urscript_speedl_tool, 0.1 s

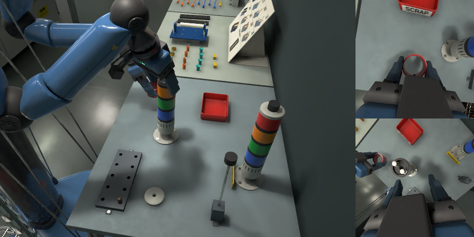R -28 415 573, 27 92 29, 73 0 -69, 68. L -75 593 785, 48 88 -8, -15 0 -99, 55. Base. Camera 1503, 2 69 72, 100 -2 0

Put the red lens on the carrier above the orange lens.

speedl(in_tool([-0.177, 0.119, 0.085, -0.15, 0.11, 0.34]), a=5) # right
rq_move(70) # right
speedl(in_tool([0.064, 0.103, -0.182, -0.03, 0.00, 0.05]), a=5) # left
rq_move(123) # left
set_base([0.000, 0.000, 0.00])
